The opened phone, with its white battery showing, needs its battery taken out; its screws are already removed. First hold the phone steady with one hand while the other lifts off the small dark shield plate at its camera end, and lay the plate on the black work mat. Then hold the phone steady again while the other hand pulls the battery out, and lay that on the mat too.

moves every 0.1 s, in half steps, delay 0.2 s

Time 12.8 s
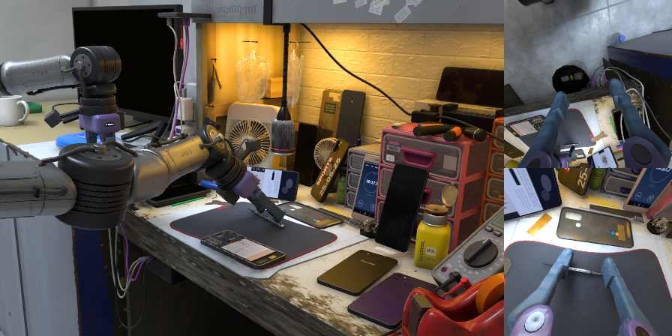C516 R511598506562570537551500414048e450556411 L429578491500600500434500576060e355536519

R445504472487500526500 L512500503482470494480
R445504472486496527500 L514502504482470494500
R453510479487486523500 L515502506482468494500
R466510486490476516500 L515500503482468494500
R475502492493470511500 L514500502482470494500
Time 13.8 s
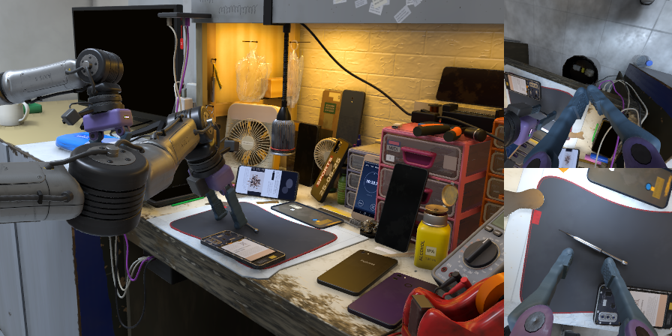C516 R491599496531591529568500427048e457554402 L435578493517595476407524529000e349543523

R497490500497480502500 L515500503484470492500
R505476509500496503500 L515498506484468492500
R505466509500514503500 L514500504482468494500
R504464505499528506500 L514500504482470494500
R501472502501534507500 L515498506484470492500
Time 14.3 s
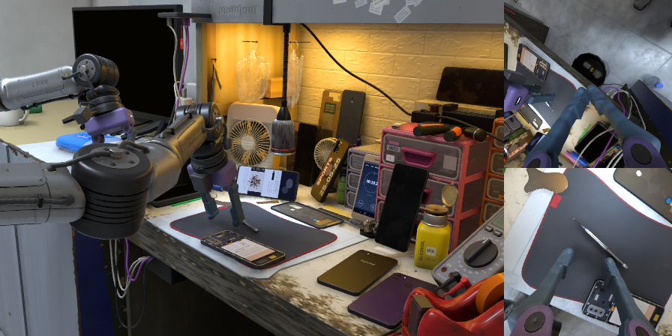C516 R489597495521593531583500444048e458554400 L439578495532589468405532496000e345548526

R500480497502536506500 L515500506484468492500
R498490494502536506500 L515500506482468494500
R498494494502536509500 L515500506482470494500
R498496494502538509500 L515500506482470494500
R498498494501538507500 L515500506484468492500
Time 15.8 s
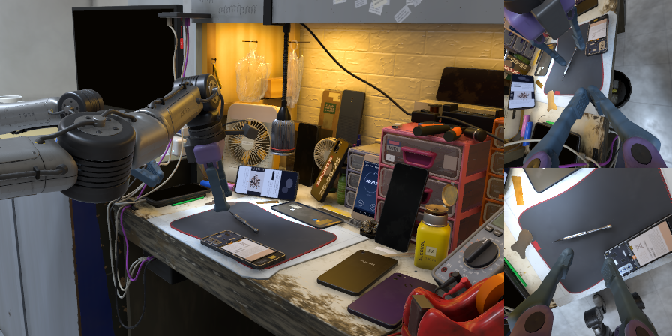C516 R487588492522597511494512401048e451546411 L455581499574563478457521412000e337559528

R496498495501534507500 L535518503482468494500
R496498495501534507500 L534518501482470494500
R496498495502532506500 L531516504485472494500
R498498497502526506500 L527514502488476494500
R499500496501518504500 L518510501492484496500
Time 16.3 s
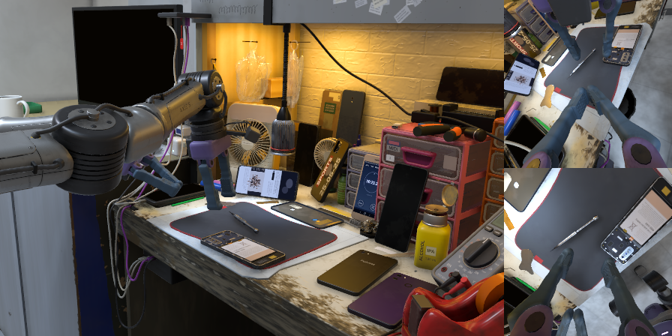C516 R487587490517598505461511409048e448544414 L465586500583556492486508401000e343565524

R499498498500512503500 L511506501496490498500
L504502499497494500500
R500500500500502500500 L503502500
hold
hold
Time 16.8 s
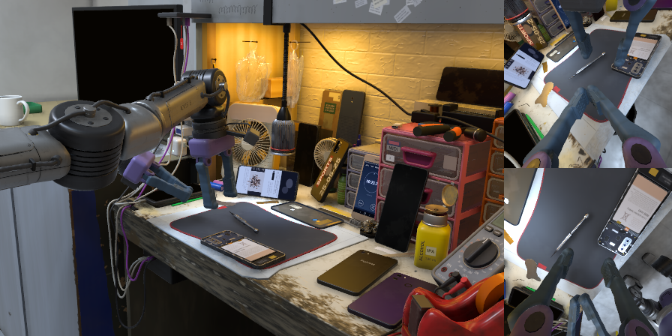C516 R486587490514599503446510416048e447544415 L470588500585553500500501400000e346569520

hold
R507502505498486494500
R516506510497472490500
R518508513496466488500
R519506511496466488500
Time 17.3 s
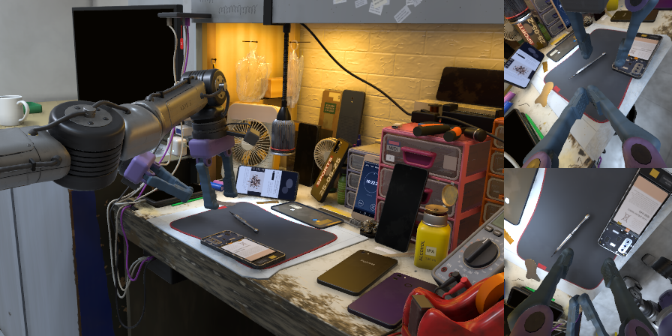C516 R487587490516599503449511414048e446544416 L470588500585553500500500400000e346569520

R519506511496468488500
R518508513497468487500
R518508513497466487500
R520506512496466488500
R518506513496468488500
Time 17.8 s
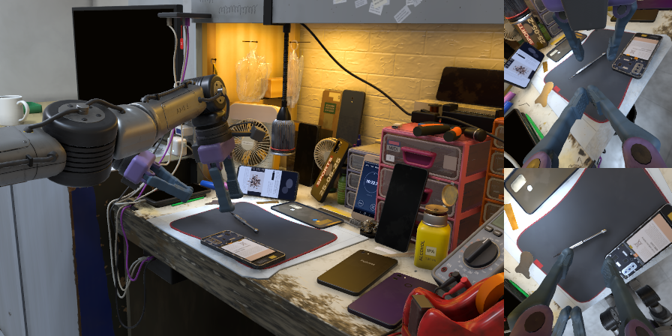C516 R492589494526596506480511403048e444544418 L470588500585553500500500400000e346569520

R517506515497468487500
R517508512497466487500
R519508511496466488500
R518508513496468488500
R517508515496468488500
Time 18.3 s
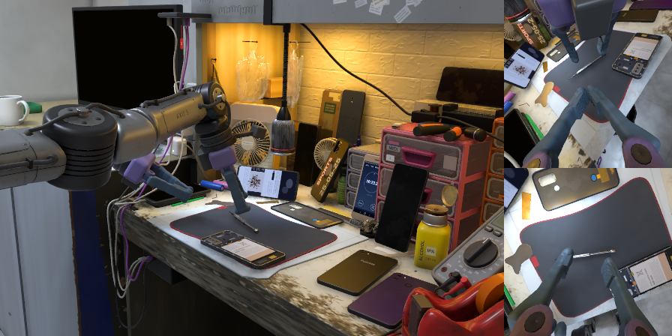C516 R496591497533594511510509401048e444545418 L470588500585553500500500400000e346569520

R517510512496468488500
R517514512498470488500
R512524508499480493500
R505532503499490496500
R500528503
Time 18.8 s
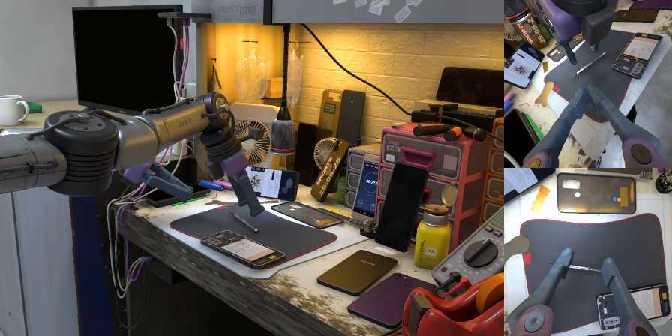C516 R501594500539590519541501409048e444547418 L470588500585553500500500400000e346569520

R500518500
R500508500
hold
hold
hold
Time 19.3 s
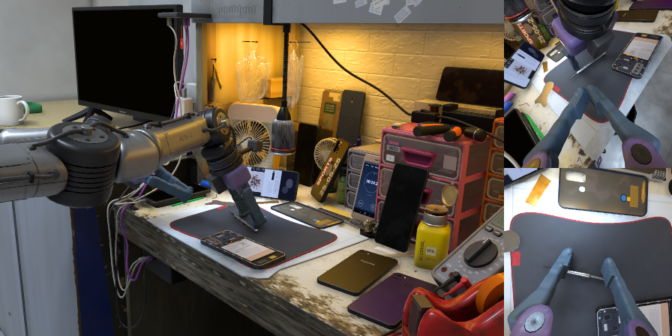C516 R502600501540589522547500412048e444551417 L470588500585553500500500400000e346569520

R497502500
R496504498
R491504495500500503500
R485504491498500504500e519498485
R481504489497500505500
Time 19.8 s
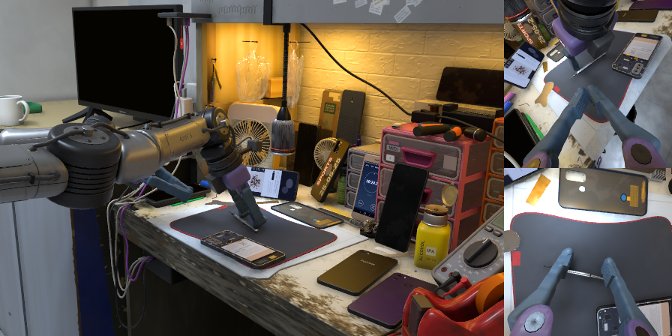C516 R502600501541589522547500412048e445551417 L470588500585553500500500400000e346569520

R481504489497500505500
R487504493
R495504497
hold
hold
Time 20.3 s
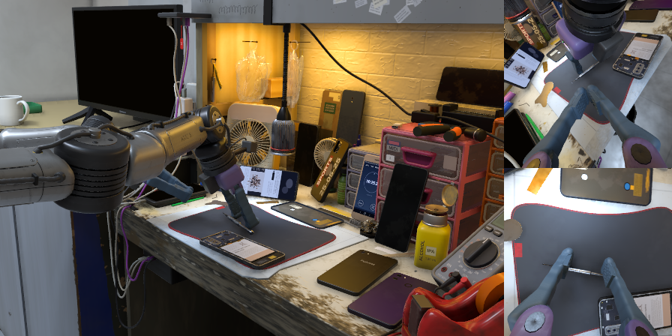C516 R498600499538590520547500412048e449551412 L470588500585553500500500400000e346569520

R491504495498498504500
R481502489497496505500
R477502490495484507500
R478502492495474507500
R481502492497468505500
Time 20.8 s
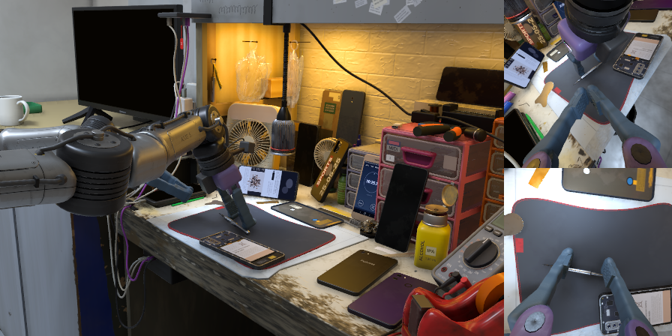C516 R496600498536591520549500413048e450552411 L470588500585553500500500400000e346569520

R481502492498466504500
R483502491495468504500
R484502490495468504500
R485502491495470504500
R488500492497474502500
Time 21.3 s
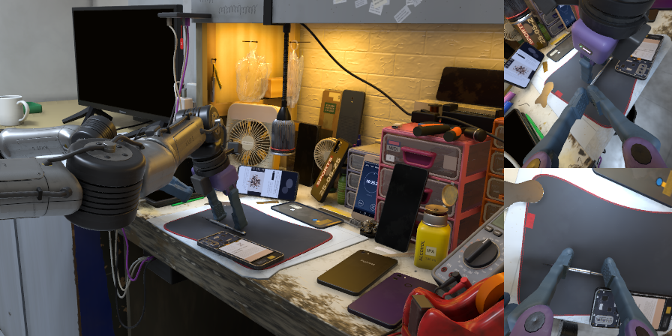C516 R490600495525593525571500430048e455553404 L470588500585553500500500400000e346569520

R496490501498484501500
R506478508500498503500
R506468511500514503500
R504468505501528504500
R500476500502534506500
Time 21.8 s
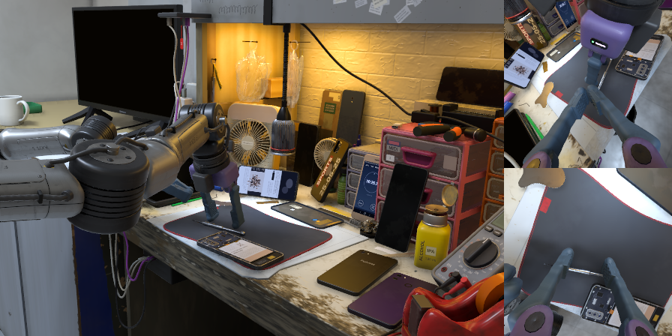C516 R489598495518595527583501444048e456553403 L470588500585553500500500400000e346569520

R500484497502536506500
R499490496502536506500
R498494494502536506500
R498496494499536506500
R498498494499538506500
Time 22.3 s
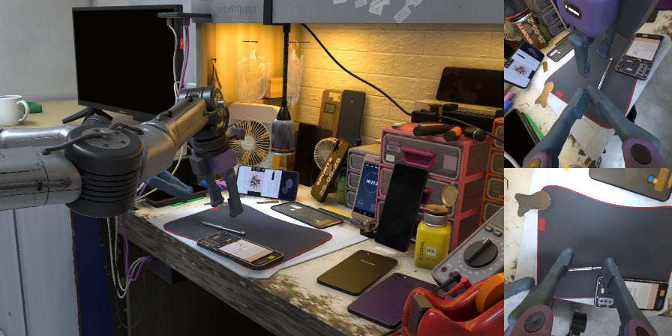C516 R489592495520595523562505421048e455549406 L470588500585553500500500400000e346569520

R498498494502538506500
R498496494502536506500
R498496494501536507500e493488508
R496496495502536506500
R498498494502536506500
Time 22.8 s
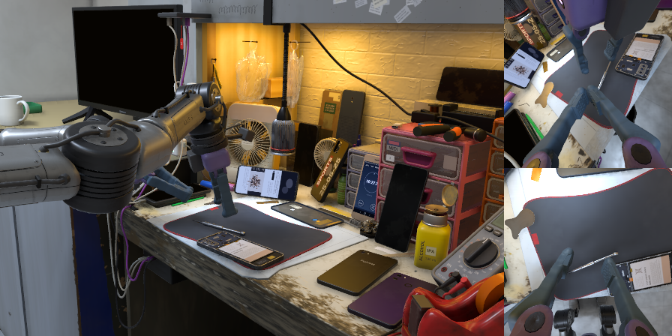C516 R488591493522596516530509405048e453549408 L470588500585553500500500400000e346569520

R498498494501536507500
R498496494501536507500
R495496494502536506500
R497496492502536506500
R498498494501536507500
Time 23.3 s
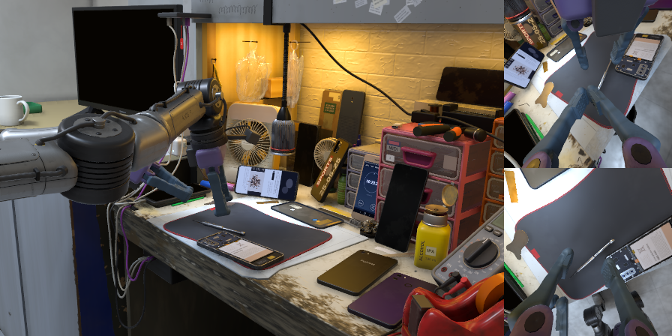C516 R488590492520598510495511401048e451547411 L470588500585553500500500400000e347570520

R496498495499536506500
R496496495501534504500
R496496495502530506500
R498498494501528504500
R498500497500520503500
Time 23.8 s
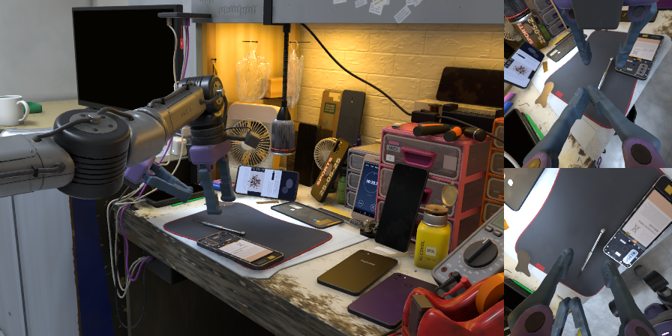C516 R487589490517598505461511409048e449546413 L470588500585553500500500400000e347570520

R499500498501510502500
R500500500501504502500
hold
hold
R500500500500502500500
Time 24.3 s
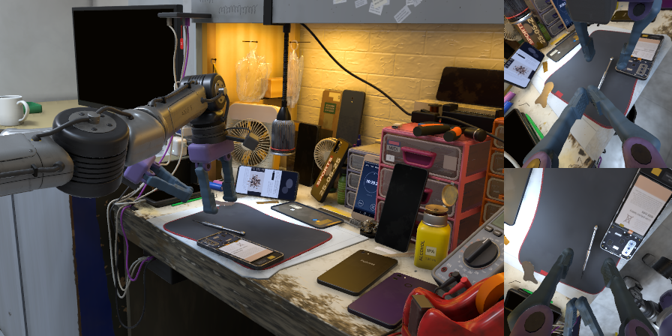C516 R486589489514599503446511416048e448546414 L470588500585553500500500400000e347570520

hold
hold
R495516504497500502472 L512518498499496498500
R492534506494500502500 L523536500499494498500
R492540506494500502500 L524540501500494500500
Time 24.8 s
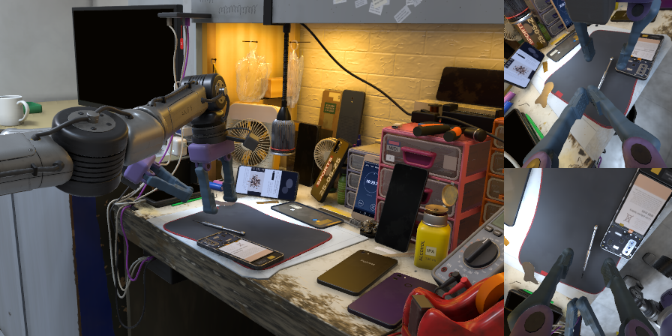C516 R486589489514599503445511417048e448545414 L470588500585553500500500400000e347570520

R495534504495500504500 L518534501
R497526502 L512526498500498500500
R498520504 L506518501
R501518502 L502514499
R500514500 L499512498
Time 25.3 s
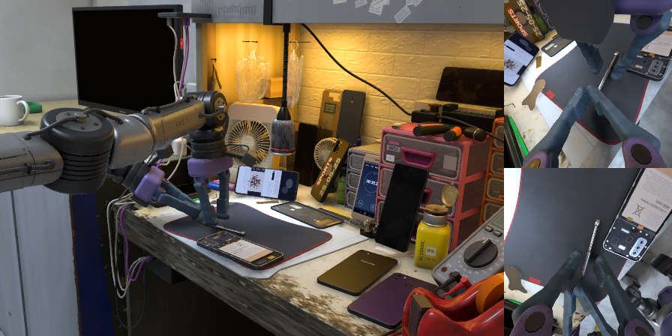C516 R484598490511599499445505416020e441547420 L475597500585553504505500400000e350574516

R500508500 L500508500
hold
L500508500
hold
R500502500500500500480
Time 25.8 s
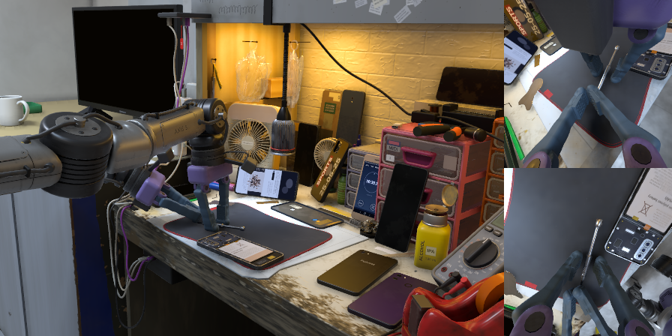C516 R484601491512599499445505416020e441548420 L475599500585552504505500400000e350575515

R498504501
R497504500
hold
hold
R501500502
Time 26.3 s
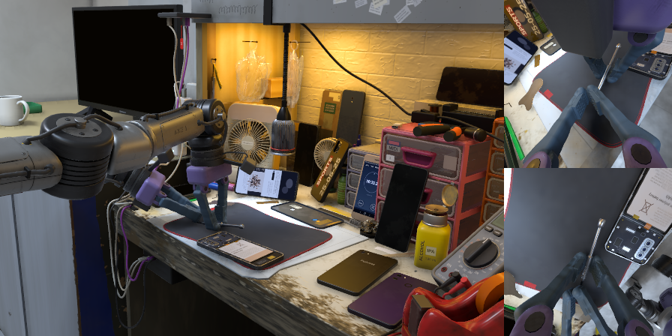C516 R484601491512599499445505416002e441549420 L475598500585552504505500400000e350575515

hold
hold
hold
R500496500500500500511
R500494500
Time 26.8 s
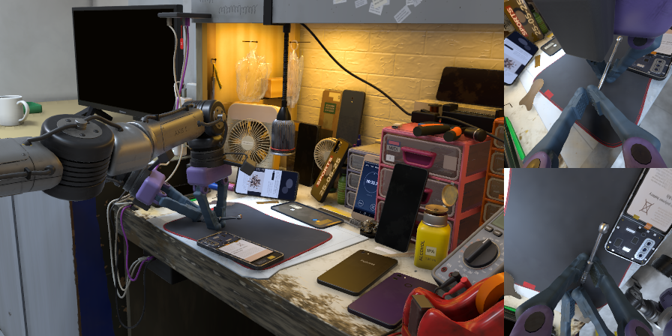C516 R484602491512599499445505416000e441549420 L475598500585552504505500400000e350575515

hold
hold
hold
hold
hold
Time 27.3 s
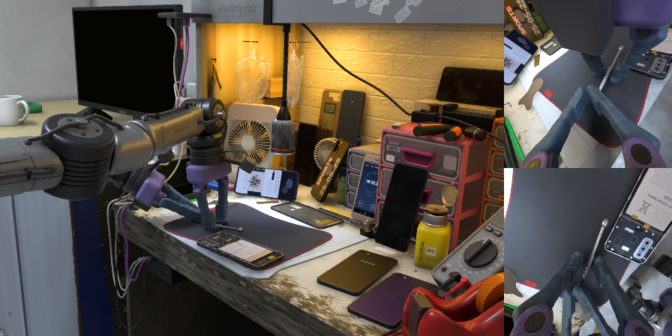C516 R484601491512599499445505416017e442549420 L475599500585552504505500400000e350575515

hold
R499502498500504500500
R496502495500506500500
hold
R499500498
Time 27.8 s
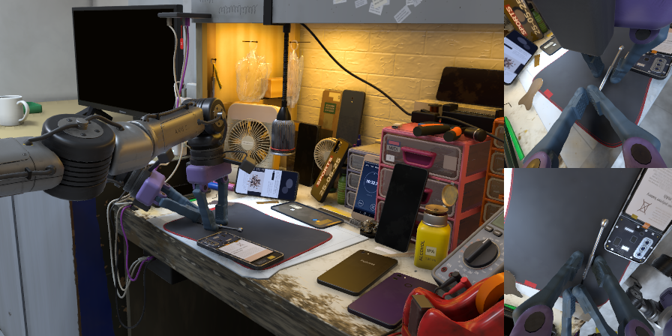C516 R484601490512599499444505417017e442549419 L475599500585552504505500400000e350575515

hold
hold
R500502500500500500483
hold
hold
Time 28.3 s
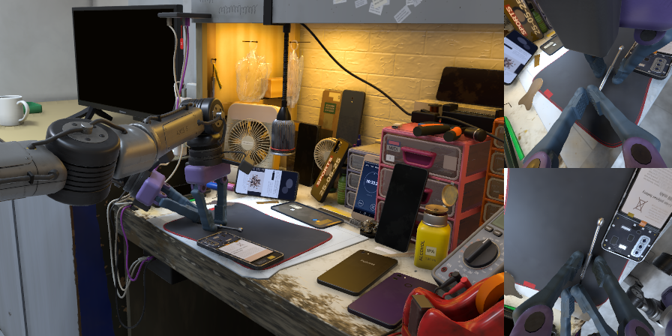C516 R483601490512599498443505418017e444550418 L475599500585552504505500400000e350575515

hold
hold
hold
R500504500500500500515
R500500500
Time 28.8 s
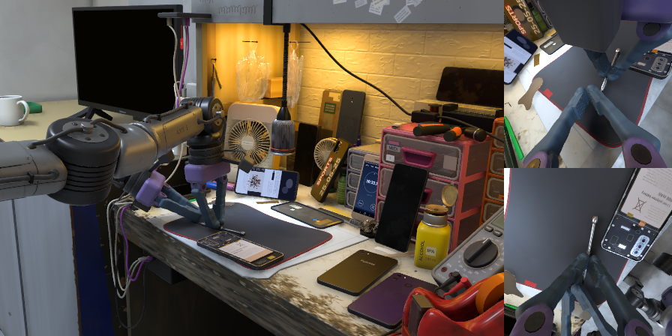C516 R483600490512599499443506418000e444550418 L475599500585553504505500400000e350575515

hold
hold
hold
hold
hold
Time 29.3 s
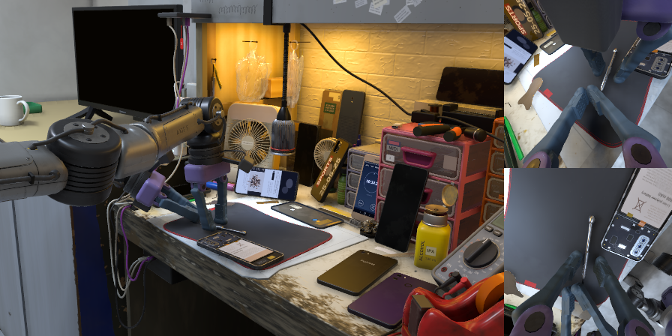C516 R483600490512599499443506418021e444550417 L475599500585553504505500400000e350575515

R502494503505498496500 L499498498
R503486500511496494500e539504462 L498492497
R503484498512496493500 L498488497
R502486499509496493500 L499488498
R500492503506496495500 L500492500
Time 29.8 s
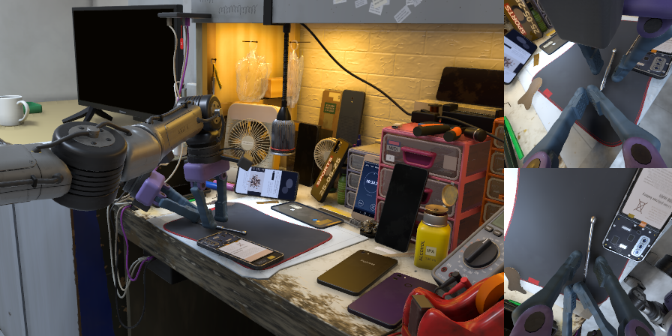C516 R484599490514599503444510418021e448550413 L475599500585553504505500400000e350575515

hold
R500498500 L499496498
hold
hold
hold
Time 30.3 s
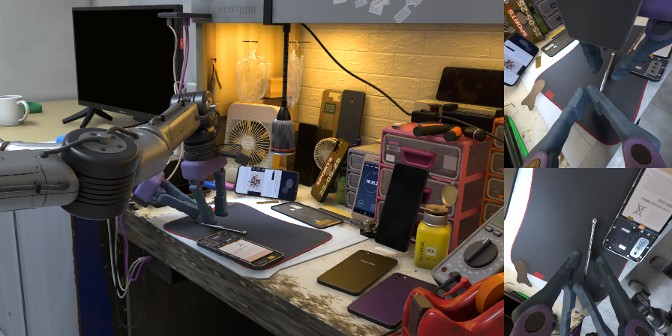C516 R484596490518598508447517417021e452551409 L475597499585553504505500400000e350574516

R501506502502488499497 L500502490
R500510503502478499500 L498504481
R501514502500482500500 L498508484
R498514501498490501500 L498512494
R498514501 L499512498
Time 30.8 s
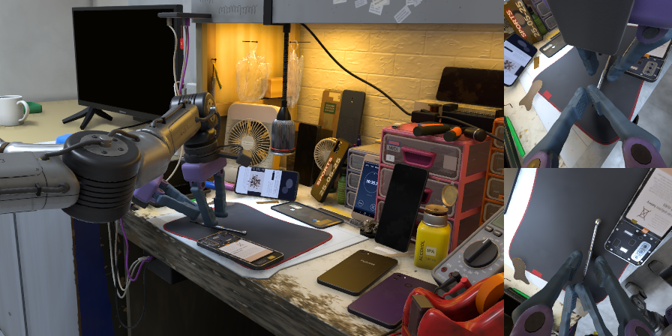C516 R484597490518598510454518413018e453552408 L475597497585553504505500400000e350574515

R500512500 L500510500
L500508500
hold
hold
L500496500
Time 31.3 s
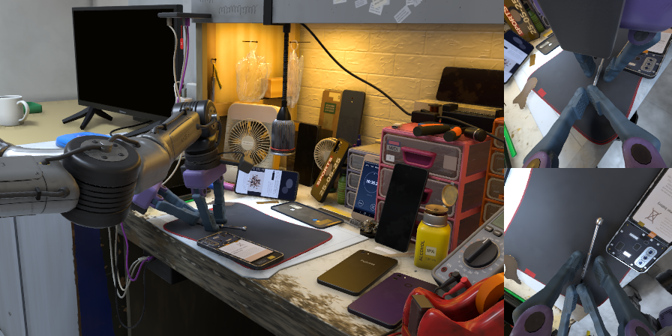C516 R484600490517598510458517411018e453554408 L474599496585553504505500400000e350576515

L500490500
L499488506
L499492508
L498500507
L498506504
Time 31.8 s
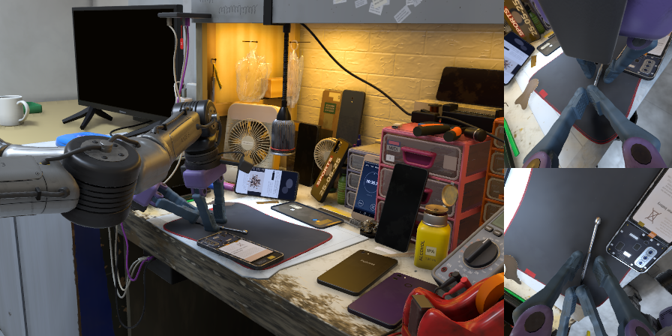C516 R484600490517598511458517411018e453554408 L474598497585553504505500400000e350575515

L498510501
L500510500
L502508499
hold
hold
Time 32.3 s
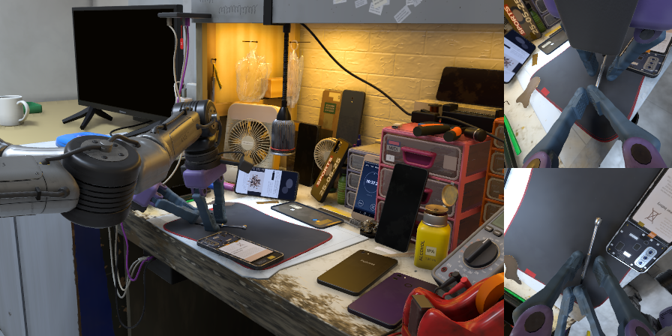C516 R484600490517598511458517411018e453554408 L474599498585553504505500400000e349576515

R501504502500498500496
R501504502500494500500
hold
hold
R500502500
